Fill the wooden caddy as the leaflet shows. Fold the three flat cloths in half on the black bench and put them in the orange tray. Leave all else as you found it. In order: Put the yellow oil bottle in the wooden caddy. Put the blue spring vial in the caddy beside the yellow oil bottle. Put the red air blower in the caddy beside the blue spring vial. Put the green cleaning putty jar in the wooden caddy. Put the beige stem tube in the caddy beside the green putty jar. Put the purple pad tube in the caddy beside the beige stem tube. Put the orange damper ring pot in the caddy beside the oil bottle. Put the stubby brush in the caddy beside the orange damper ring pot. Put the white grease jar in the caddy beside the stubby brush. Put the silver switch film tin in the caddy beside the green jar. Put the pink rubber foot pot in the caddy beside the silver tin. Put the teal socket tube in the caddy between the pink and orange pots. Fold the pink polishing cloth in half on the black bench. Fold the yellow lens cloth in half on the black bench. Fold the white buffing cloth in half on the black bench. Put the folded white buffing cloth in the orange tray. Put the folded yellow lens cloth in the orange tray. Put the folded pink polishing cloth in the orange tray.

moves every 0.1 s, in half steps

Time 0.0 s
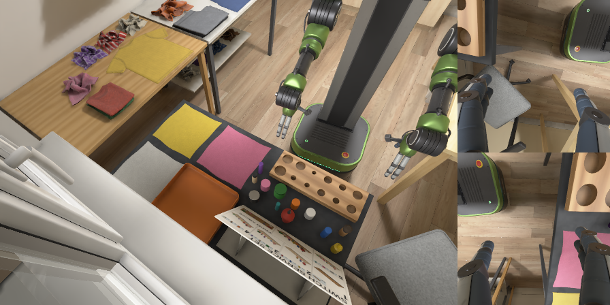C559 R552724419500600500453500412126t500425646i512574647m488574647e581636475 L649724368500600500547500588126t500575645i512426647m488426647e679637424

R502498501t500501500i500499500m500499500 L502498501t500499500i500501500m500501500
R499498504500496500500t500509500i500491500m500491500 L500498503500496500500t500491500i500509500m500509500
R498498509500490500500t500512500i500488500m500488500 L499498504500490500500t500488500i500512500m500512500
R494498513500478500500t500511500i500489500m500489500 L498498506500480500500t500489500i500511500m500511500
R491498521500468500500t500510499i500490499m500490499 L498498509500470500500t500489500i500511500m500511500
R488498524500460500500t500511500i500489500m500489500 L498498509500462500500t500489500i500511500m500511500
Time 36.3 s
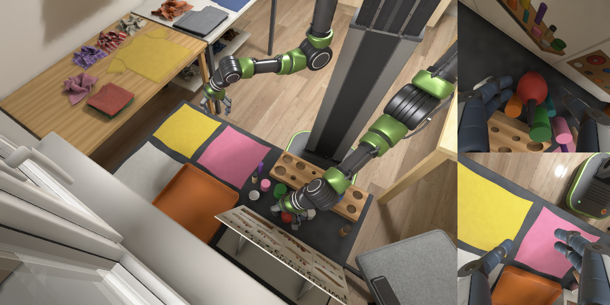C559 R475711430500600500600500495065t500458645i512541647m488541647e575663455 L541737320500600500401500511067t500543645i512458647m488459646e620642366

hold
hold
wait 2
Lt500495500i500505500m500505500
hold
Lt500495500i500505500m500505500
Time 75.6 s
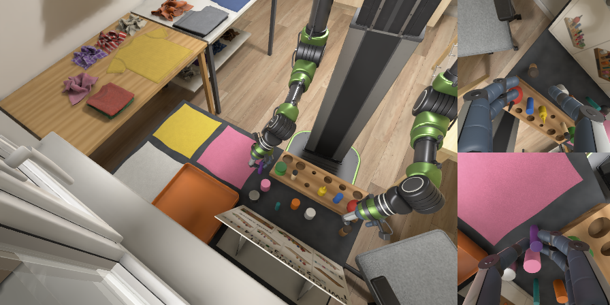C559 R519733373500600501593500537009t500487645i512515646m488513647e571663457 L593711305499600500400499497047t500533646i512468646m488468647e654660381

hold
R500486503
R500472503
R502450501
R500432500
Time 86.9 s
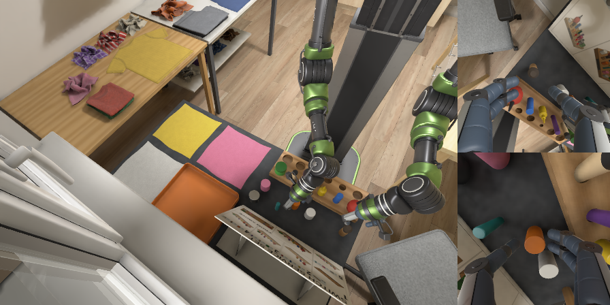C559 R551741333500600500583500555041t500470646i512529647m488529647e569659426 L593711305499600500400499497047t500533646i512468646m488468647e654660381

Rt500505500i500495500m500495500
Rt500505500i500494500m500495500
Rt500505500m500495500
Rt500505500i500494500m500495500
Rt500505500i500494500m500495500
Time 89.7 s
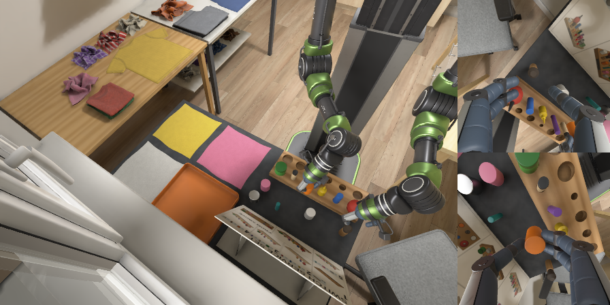C559 R561715340501600499586500551023t500480645i512520647m488520646e570662436 L593711305499600500400499497047t500533646i512468646m488468647e654660381

R571500552498512499500
R572498551498512499500
R569498551500512497500
R571498550500512497500
R571500550500512497500
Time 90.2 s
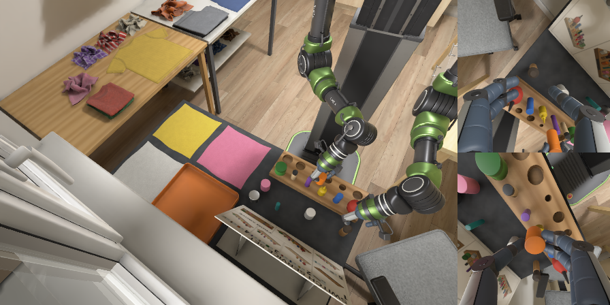C559 R574715349501600498590500544023t500480645i512520647m488520646e572663443 L593711305499600500400499497047t500533646i512468646m488468647e654660381

R569502548498510499500
R563508546500510500500
R554520541501508498500
R543532532501506498500
R529550521
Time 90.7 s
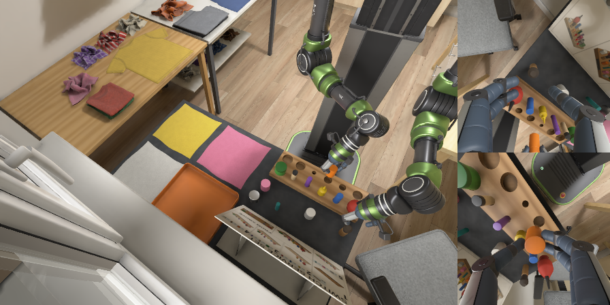C559 R586717357502600498592499539023t500480645i512520647m488520646e572663447 L593711305499600500400499497047t500533646i512468646m488468647e654660381

R518564512
R509570508
R505568504
R502556504
R500542503
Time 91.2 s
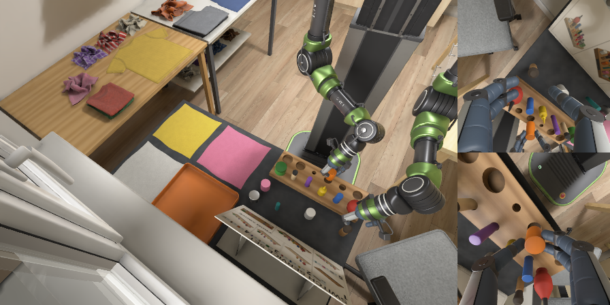C559 R588729358502600498593499538023t500480645i512520647m488520646e572663446 L593711305499600500400499497047t500533646i512468646m488468647e654660381

R500526503
hold
hold
hold
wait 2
R500502500
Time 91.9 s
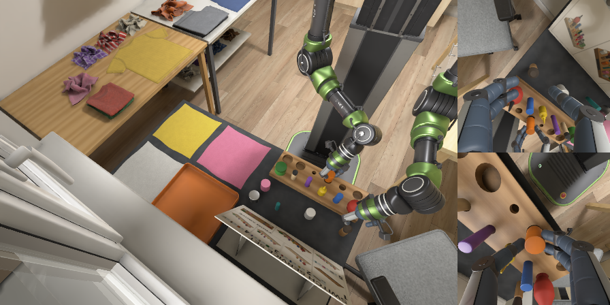C559 R588733359502600498593499538023t500480645i512520647m488520646e572663446 L593711305499600500400499497047t500533646i512468646m488468647e654660381

R500504500
R500508500
R500510500
R500510503
R502510501
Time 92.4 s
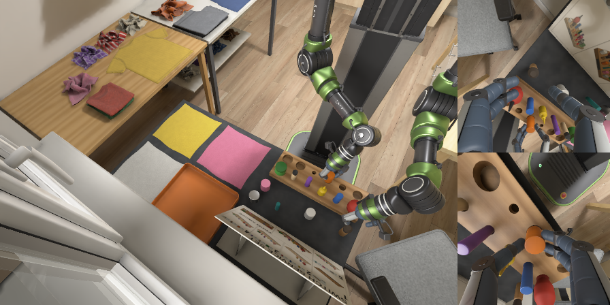C559 R588734358502600498593499538023t500480645i512520647m488520646e573663445 L593711305499600500400499497047t500533646i512468646m488468647e654660381

R500512503
R502512501
R500512503
R499512502
R499512502
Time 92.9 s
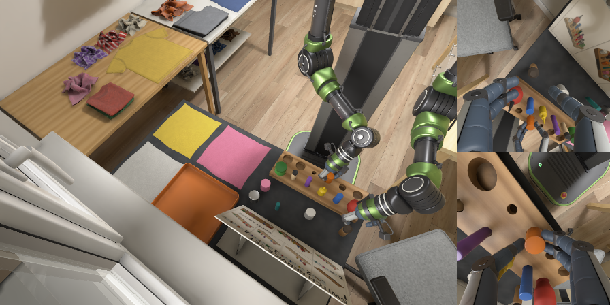C559 R588737358502600498593499538023t500480645i512520647m488520646e573663445 L593711305499600500400499497047t500533646i512468646m488468647e654660381

R499512502
R500512503
R500510503
R502508501
hold
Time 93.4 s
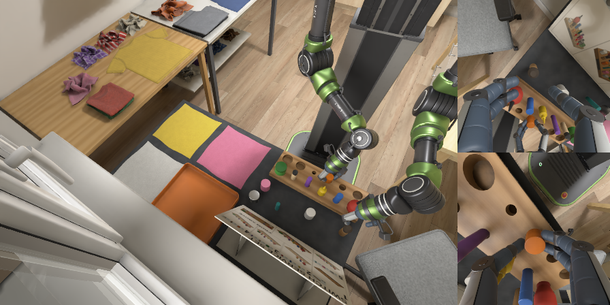C559 R588739358502600498593499538023t500480645i512520646m488520646e573663445 L593711305499600500400499497047t500533646i512468646m488468647e654660381

R500498503
hold
hold
hold
hold
hold
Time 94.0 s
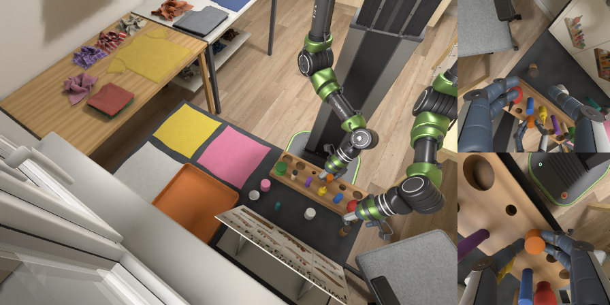C559 R588738358502600498593499538023t500479645i512520646m488520646e573663445 L593711305499600500400499497047t500533646i512468646m488468647e654660381

Rt500508498i500492498m500493498
Rt500503499i500497499m500497499
Rt500499500i500501500m500501500
Rt500498500i500502500m500502500
Rt500497500i500503500m500503500
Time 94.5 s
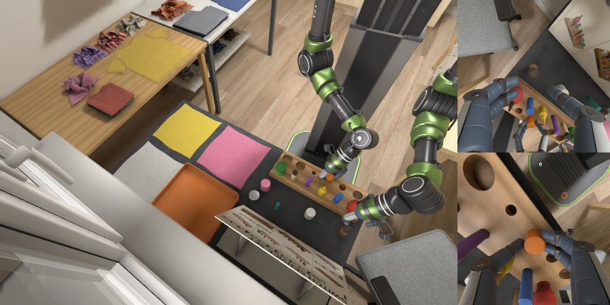C559 R588738358502600498593499538027t500477645i512522647m488522646e573663445 L593711305499600500400499497047t500533646i512468646m488468647e654660381

Rt500496500i500504500m500504500
Rt500493500i500507500m500507500
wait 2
Ri500502500
hold
R500492500i500501500
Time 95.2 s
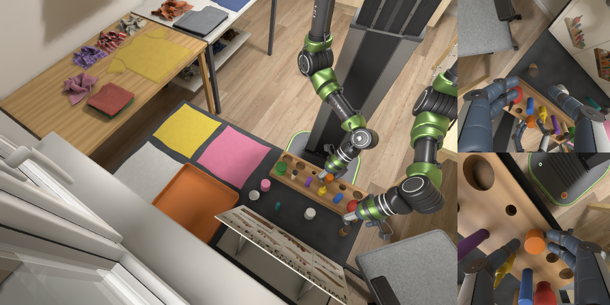C559 R588738358502600498593499538042t500470645i512529647m488529646e573663445 L593711305499600500400499497047t500533646i512468646m488468647e654660381

R500480503
R500462503
R500446503
R500434503
R499430502
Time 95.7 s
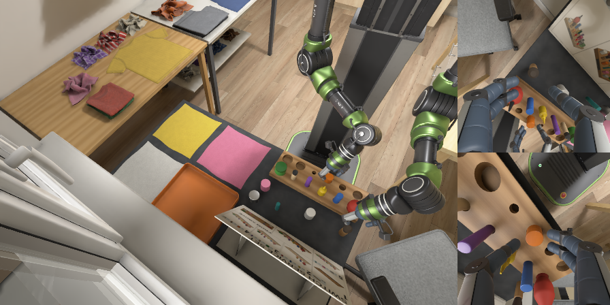C559 R588732358502600498593499538042t500470645i512529647m488529646e572663446 L593711305499600500400499497047t500533646i512468646m488468647e654660381

R499432502
R499436502500502500500
R502448501
R502458501
R500474503
